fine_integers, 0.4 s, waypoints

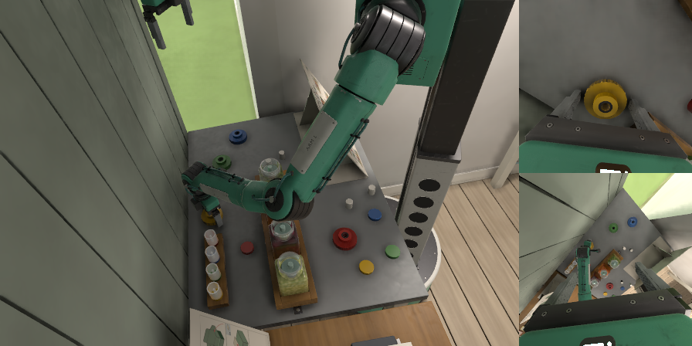R 594 187 613, 0 0 -100, -20 -98 0, 110. L 575 345 16, 0 1 -100, -82 57 0, 92. Base. Camera 63 951 1062, 29 -59 -75, -95 -30 -13
59360,18722,61286,31252,-3186,66,11000,57504,34508,1632,-14548,27821,74,9174,0,0,0

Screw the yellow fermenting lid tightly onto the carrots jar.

59359,18711,61288,31252,-3187,64,11000,57515,34481,1587,-14550,27821,76,5975,25,-7,-5
